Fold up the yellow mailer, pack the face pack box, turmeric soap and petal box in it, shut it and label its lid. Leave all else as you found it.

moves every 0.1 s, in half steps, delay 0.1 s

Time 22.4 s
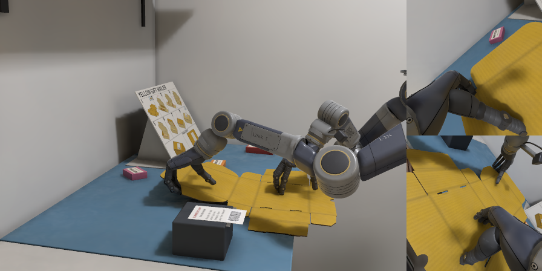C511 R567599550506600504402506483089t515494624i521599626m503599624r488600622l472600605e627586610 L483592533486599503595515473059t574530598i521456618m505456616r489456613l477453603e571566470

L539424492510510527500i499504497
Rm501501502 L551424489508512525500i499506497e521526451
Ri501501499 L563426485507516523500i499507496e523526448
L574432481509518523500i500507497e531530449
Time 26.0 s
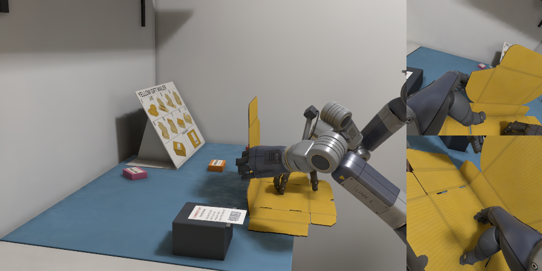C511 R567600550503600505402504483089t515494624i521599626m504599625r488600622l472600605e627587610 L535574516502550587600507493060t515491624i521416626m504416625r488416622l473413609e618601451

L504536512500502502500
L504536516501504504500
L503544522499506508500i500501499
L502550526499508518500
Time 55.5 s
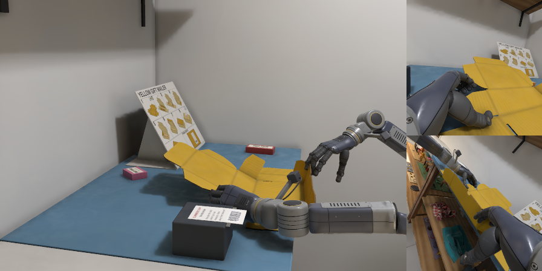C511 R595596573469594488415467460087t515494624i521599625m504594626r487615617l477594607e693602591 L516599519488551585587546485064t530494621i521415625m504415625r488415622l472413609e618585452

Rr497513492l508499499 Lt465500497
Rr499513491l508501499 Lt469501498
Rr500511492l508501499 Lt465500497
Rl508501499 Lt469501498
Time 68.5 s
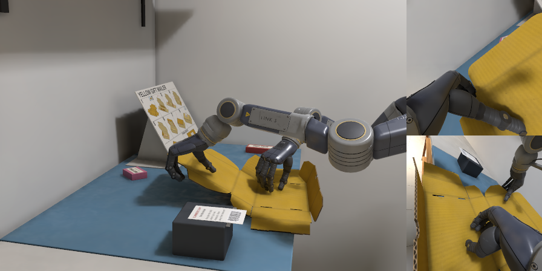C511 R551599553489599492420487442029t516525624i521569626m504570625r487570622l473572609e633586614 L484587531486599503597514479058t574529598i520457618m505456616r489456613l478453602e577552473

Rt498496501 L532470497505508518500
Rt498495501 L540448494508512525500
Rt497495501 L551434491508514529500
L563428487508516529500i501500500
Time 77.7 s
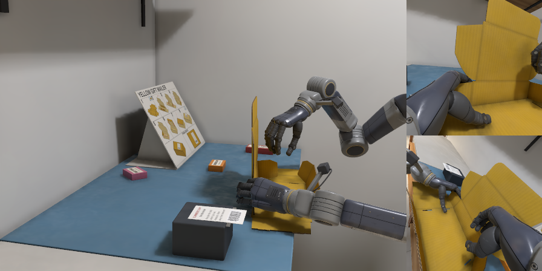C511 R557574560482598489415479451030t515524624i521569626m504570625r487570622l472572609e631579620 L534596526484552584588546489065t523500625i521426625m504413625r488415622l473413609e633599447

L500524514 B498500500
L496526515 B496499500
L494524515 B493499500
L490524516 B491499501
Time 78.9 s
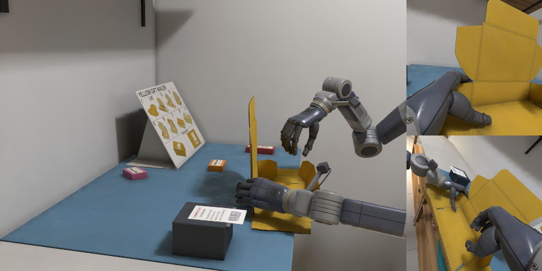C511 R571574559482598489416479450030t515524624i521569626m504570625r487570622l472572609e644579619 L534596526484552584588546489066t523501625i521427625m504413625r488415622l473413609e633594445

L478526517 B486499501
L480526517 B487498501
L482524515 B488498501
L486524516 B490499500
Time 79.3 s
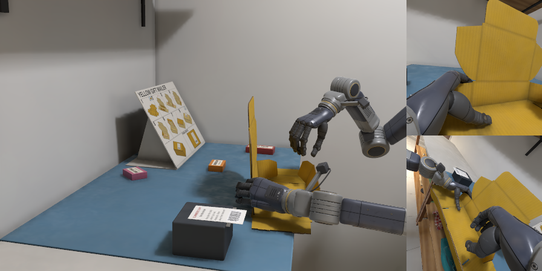C511 R576574558482598489416479450030t515524624i521569626m504570625r487570622l472572609e649579618 L534596526484552584588546489066t523501625i521427625m504413625r488415622l473413609e633592446

L490526514 B492499500
L494526513e500506516 B493499500
L498526514 B495500500
hold
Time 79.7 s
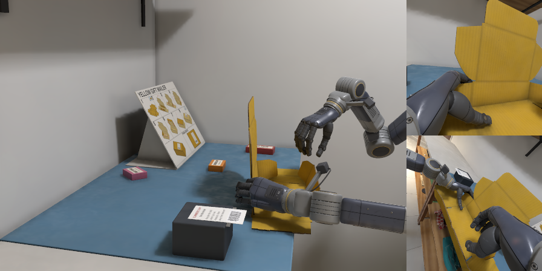C511 R580574557482598489416479450030t515524624i521569626m504570625r487570622l472572609e653579618 L534596526484552584588546489066t523502625i521427625m504413625r488415622l473413609e634590446

L506528513
L506530513
L508532513
hold
hold
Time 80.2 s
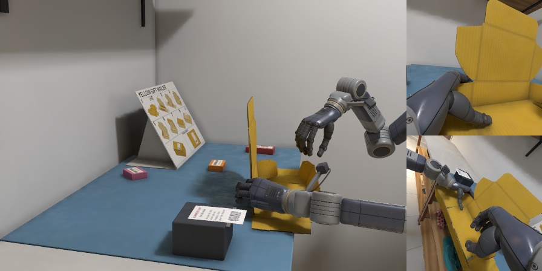C511 R580574557482598489416479450030t515524624i521569626m504570625r487570622l472572609e653579618 L534596526484552584588546489067t524502625i521427625m504413625r488415622l473413609e633590446

R486498470497510507500t500491500i500509500m500508500r500508500l500508500
R473494437494520515500t500483500i500517500m500516500r500516500l500517500
R466492418493526519500t500476500i500523500m500524500r500524500l500521498
R466492416491528521500t500478500i500519500m500520500r500522500l500518496
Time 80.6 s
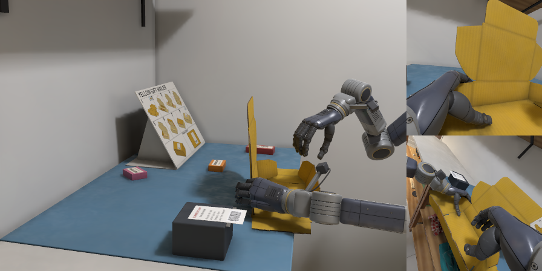C511 R574572546472595489412470462062t515509625i521586626m504585626r487586622l472589609e648580611 L534597526484552584588545489067t524502625i521427625m504413625r488415622l473413609e633590446

R479500436490522526500i500513500m500514500l500510496
R497510462490516528500
R521530481490510530500e570562482
R537544491492506527500i500501499
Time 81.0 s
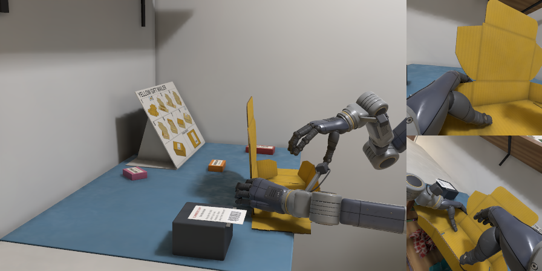C511 R573575535452587487417450477089t515494624i521599626m504599626r487600622l472598605e653589603 L534597526484552584588545489067t525502625i521427625m504413625r488415622l473413609e633590446

R530532496495502519500
R514516498497500510500
R504508499
L508532513
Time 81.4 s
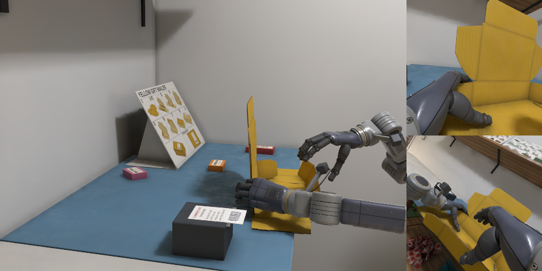C511 R577579534443581485422441479090t515494624i521600625m504599626r487600622l472598605e666597600 L534597526484552584588546489067t525502625i521427625m504413625r488415622l473413609e633590446

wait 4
L508532515
hold
hold
hold
R498502502
R494504503498502500500
R483516507499502504500
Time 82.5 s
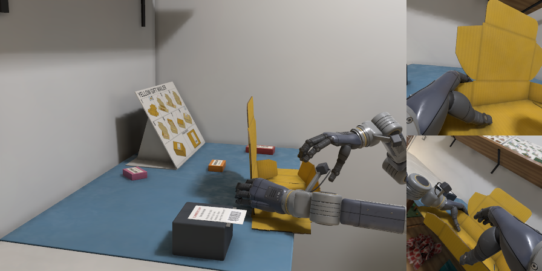C511 R577579534443581485422441479090t515494624i521600625m504599626r487600622l472598605e666597600 L534597526484552584588545489066t525501625i521427625m504413625r488415622l473413609e633590446

R469526508499502506500
R459518512500506502500
R455500512500508498500
R445492514500510498500
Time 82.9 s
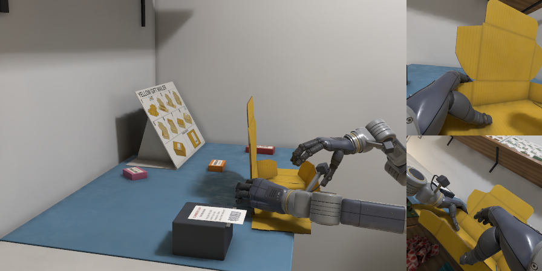C511 R570582536441580487422440482090t515494624i521600625m504599626r487600622l472599605e664596600 L534597526484552584588546489066t525501625i521426625m504413625r488415622l473413609e633590446

R438494517500512500500e452474505
R440502517499508506500
R446514518498504514500
R456530516497504519500t497506501
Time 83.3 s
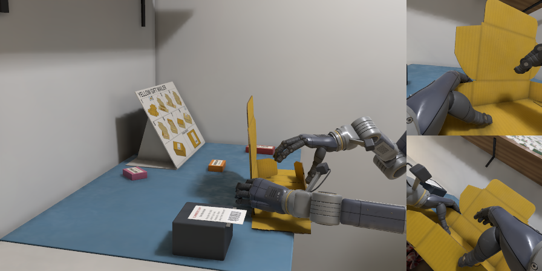C511 R558581539439578490423438488094t518490623i521600625m504599626r487600622l472599605e657593600 L534597525484551584588546489066t526501625i521427625m504413625r488415622l473413609e634590446

R465540513497502521500
R477542509499500518500t497508502
R479554511498500514500t497511503 L506534515
R477562511499500510500t497512503
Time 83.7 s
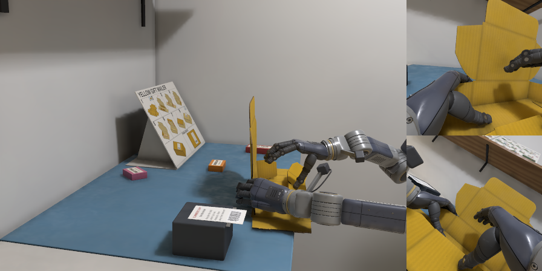C511 R554584540430570489431429489095t515489623i521600625m504599626r487600622l472599605e663597597 L535597526483551584588546489064t523499626i521427625m504413625r488415622l473413609e634590447

R472562514t499511502 L498538514
R468546517499504504500 L496542515
R470522516496504501500t502504501
R480478513497502492500t503502500e474482518 L498544516
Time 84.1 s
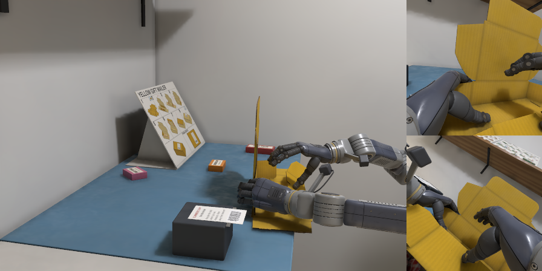C511 R555586540432573490428432488086t513498625i521600625m504599626r487600622l472599605e662596598 L535597525483551584588547489063t524498626i521427625m504413625r488415622l473413609e634591447

R497436510500498486500t503502500e446458534
R521422507503488481500t501502500 L507536517
R535436515505482477500t501499500 Lt466508495
R538460541506480473500t500496500 L511532519
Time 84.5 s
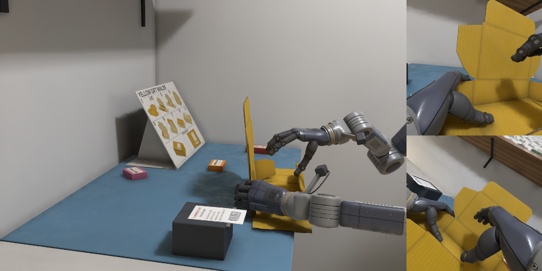C511 R557574541444582489420443484085t515499625i521600625m504599626r487600622l472599605e649585606 L533598525484551584588545489066t529501625i522426625m504413625r488415622l473413609e633590446

R540478565510476470500t500496499 Lt466507495
R536490572510476472500 Lt466507495
R531496564507482475500 L507532517t466508495
R518498538504488485500t500499500 Lt466511495
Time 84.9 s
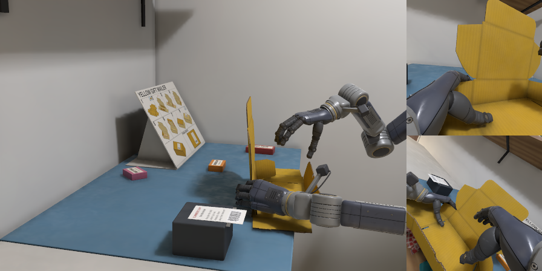C511 R567569554464592487414462467089t515495624i521600625m504599626r487600622l472599605e651577619 L534598525484552584588546489064t527499625i521426625m504413625r488415622l473413609e634591446

hold
R498502502500500498500
hold
R495504507
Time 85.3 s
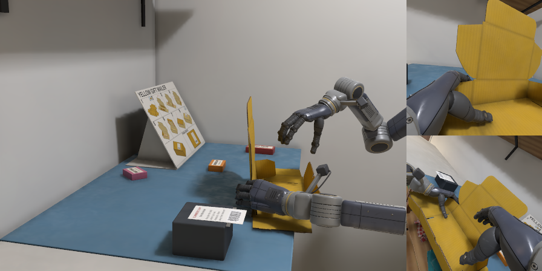C511 R569569557468594487413466464090t515494624i521600625m504599626r487600622l472599605e651576620 L534597525484551584588546489064t527498626i521426625m504413625r488415622l473413609e634591447

R489512534502494498500
R483520563503488495500e526494529
R480524586503482495500
R478526600503480493500
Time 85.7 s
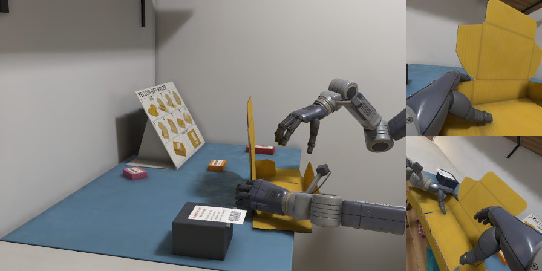C511 R566571566471595487415468458090t515495624i521600625m504599626r487600622l472599605e655575624 L534597525484551584588546489064t527498626i521426625m504413625r488415622l473413609e634590447

R477528604503480493500
R477528604503478493500
R477528604505478493500
R474528603505480493500
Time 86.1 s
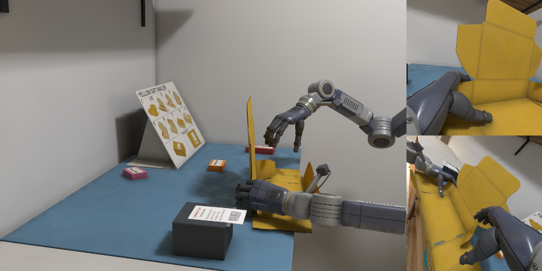C511 R562577589478596485422474443090t515495624i521600625m504599626r487600622l472599605e657571629 L534597525484551584588546489064t527498626i521426625m504413625r488415622l473413609e634590447

R471532597505480493500
R466536588503482495500
R461540564504488497500
R455546539504494497500
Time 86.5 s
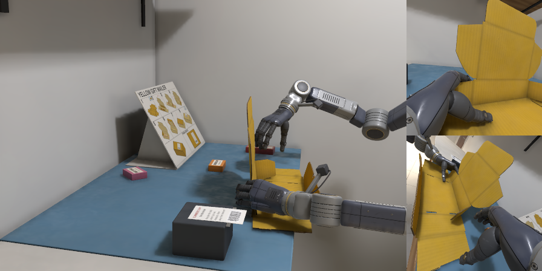C511 R556584609484598484430478432090t515495624i521600625m504599626r487600622l472599605e650564629 L534597525484551584588546489064t527498626i521426625m504413625r488415622l473413609e634590447

R453548513
R456544492
R470530476e482496486
R485514468
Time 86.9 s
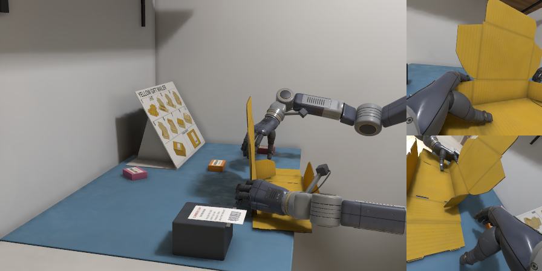C511 R547593610486598485431480431090t515495624i521600625m504599626r487600622l472599605e643561624 L534597525484551584588545489064t527499626i521426625m504413625r488415622l473413609e634590446

R500504472
R513502480
R534504483
R548504479502502498500
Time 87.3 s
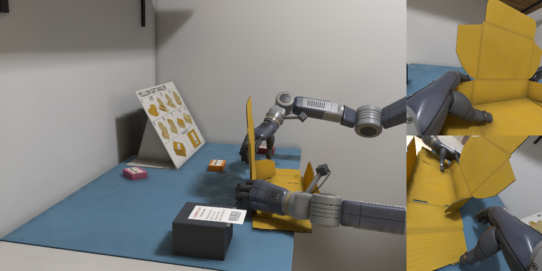C511 R548594605485598486431480431090t515495624i521600625m504599626r487600622l472599605e647565625 L534597525484551584588545489064t527499626i521426625m504413625r488415622l473413609e634590446

R550502465505510493500
R545500449508520489500
R538498442507524489500
R528496441503526493500
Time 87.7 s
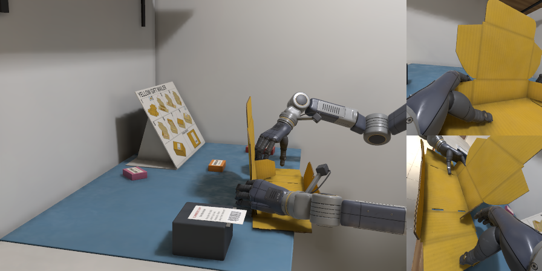C511 R559594596490599492423487438090t515495624i521600625m504599626r487600622l472599605e655572627 L534597525484551584588545489064t527498626i521426625m504413625r488415622l473413609e634590446

R514500439500530500500e511516494
R499502439497532505500
R494502444493532509500i500500501
R490502447493532511500
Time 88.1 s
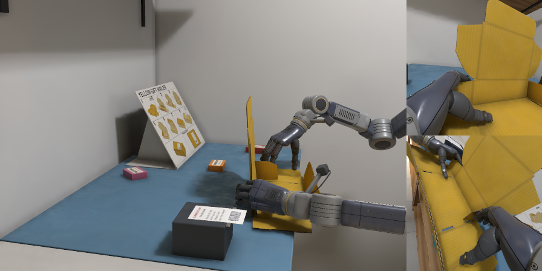C511 R562593583486599494411485458089t515495624i521599625m504599626r487600622l472599605e658577624 L534597525484551584588546489064t527498626i521426625m504413625r488415622l473413609e634590447

R486502456496534513500i501500500
R481504464496534513500
R480504471497534510500
R480504475499534508500i501502499
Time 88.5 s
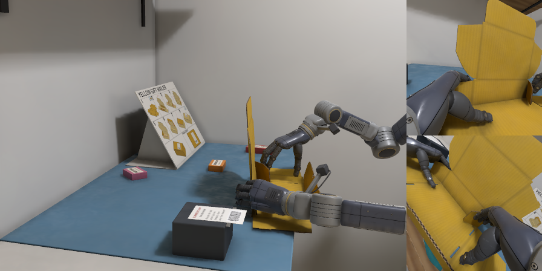C511 R559594573476597496405475482088t515495624i521598626m504599626r487600622l472599605e656582617 L534597525484551584588546489064t527498626i521426625m504413625r488415622l473413609e634590447

R481504479499532506500m500501499
R482502484499526504500i500501500
R489498495500514502500
R499494506502500498500i499500500e493490509
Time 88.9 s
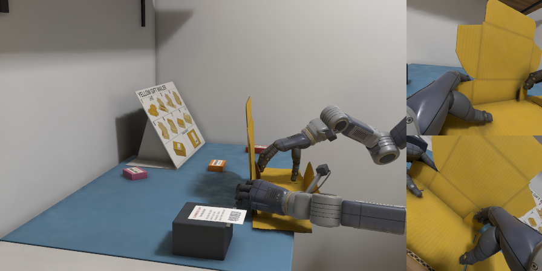C511 R555593569471596501404471503089t515495624i522599625m504598625r487600622l472599605e652584611 L534597525484551584588545489064t527498626i521426625m504413625r488415622l473413609e634590447

R508476517501484490500
R518460528500472484500
R527450533501468482500
R533450532503468479500
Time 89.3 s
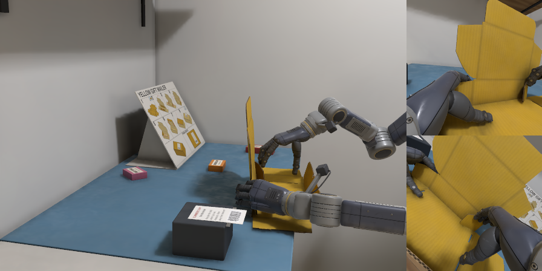C511 R558587573479598498403479490089t515495624i521599625m504600625r487600622l472599605e651577619 L534597525484551584588545489064t527498626i521426625m504413625r488415622l473413609e634590446

R535452529503470481500
R532458528504474483500
R519476518502484488500
R503494508
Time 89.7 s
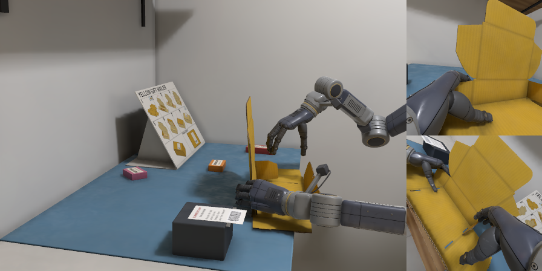C511 R566577579492600498405492469089t515495624i521599625m504600625r487600622l472599605e649569624 L534597525484551584588546489064t527498626i521426625m504413625r488415622l473413609e634590446

hold
hold
hold
hold
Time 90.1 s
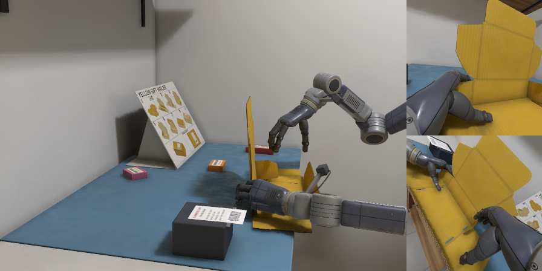C511 R567576579494600498405493468089t515495624i521599625m504600625r487600622l472599605e649569624 L534597525484551584588545489064t527498626i521426625m504413625r488415622l473413609e634590446

R499502504
hold
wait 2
R527500518500498500500
R556498538500496500500e550516527
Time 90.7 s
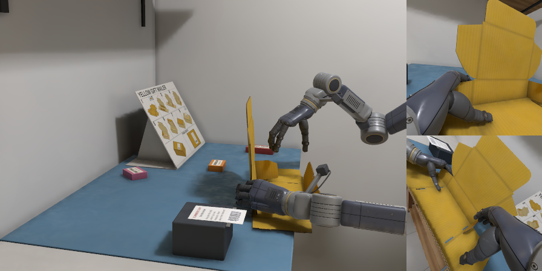C511 R567576579494600498405493468089t515495624i521599625m504600625r487600622l472599605e651570625 L534597525484551584588545489064t527498626i521426625m504413625r488415622l473413609e634590446

R576498550498494500500e567522531
R584500551500494498500
R584504538500492498500
R580508523500490498500
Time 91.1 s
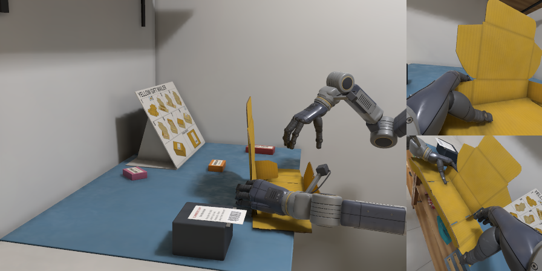C511 R585576590493600498407493464089t515495624i521599625m504600625r487600622l472599605e667576630 L534597525484551584588545489064t527498626i521426625m504413625r488415622l473413609e634590446

R570524508500490498500
R554542498500492498500
R530562498500494498500
R508574499e546540467
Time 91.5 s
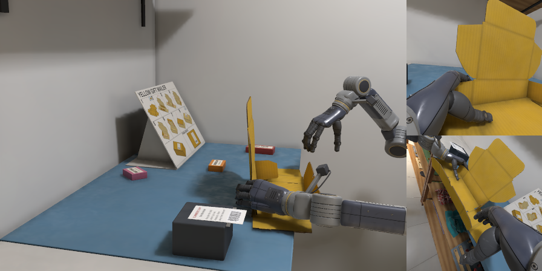C511 R599582591493600497409492459089t515495624i521599625m504600625r487600622l472599605e679586626 L534597525484551584588546489064t527498626i521426625m504413625r488415622l473413609e634590447

R496562501
R488542504
R473522508
R457508510
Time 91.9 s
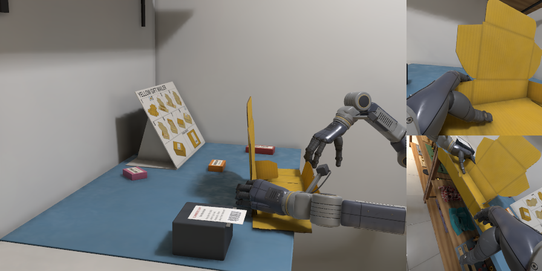C511 R598594591494600497410493458089t515495624i521599625m504599625r487600622l472599605e683590622 L534597525484551584588546489064t527498626i521426625m504413625r488415622l473413609e634590447

R446504506m500500501
R441506496
R441512484
R443514472
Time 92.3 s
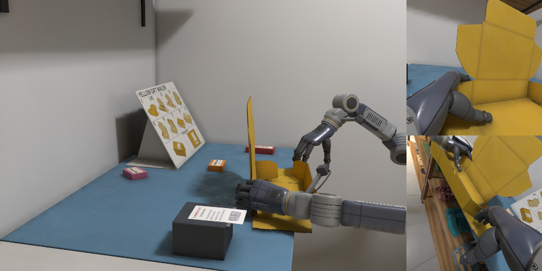C511 R587595591494600497410493458089t515495624i521599625m504599626r487600622l472599605e674586624 L534597525484551584588546489064t527498626i521426625m504413625r488415622l473413609e634590447

R454516462
R469514456
R480514448e476500489
R488514443e480500489
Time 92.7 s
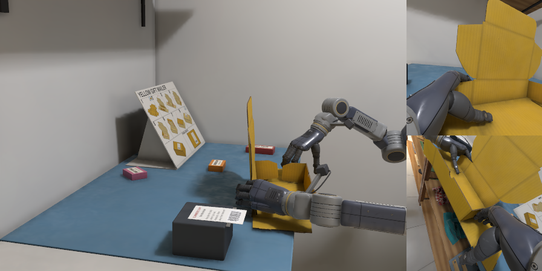C511 R578597582494600497410493458089t515495624i520598625m504599626r487600622l472599605e666585622 L534597525484551584588546489064t527498626i521426625m504413625r488415622l473413609e634591446

R501508447i501502500
R516504457
R524504470
R523502479
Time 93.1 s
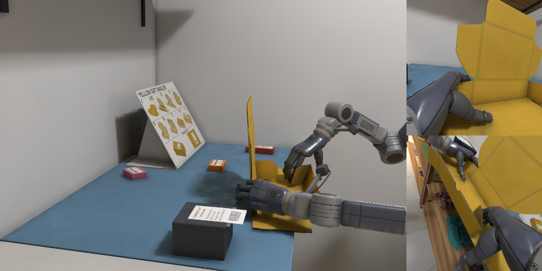C511 R580599572494600497410493458090t515495624i521600625m504599626r487600622l472599605e666587619 L534597525484551584588546489064t527498626i521426625m504413625r488415622l473413609e634590447

R516502488
R507500495i501499500
R499482506
R492460515500498500500
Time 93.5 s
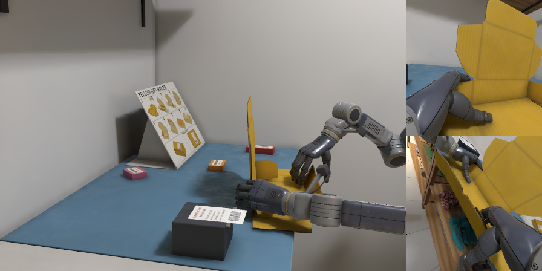C511 R583598569494600497409493458090t515495624i521600625m504599626r487600622l472599605e666587619 L534597525484551584588546489064t527498626i521426625m504413625r488415622l473413609e634590447

R488436526500496500500
R485420535500494498500
R489426536500494498500i500499500e468448533
R497446535498494500500e488464528
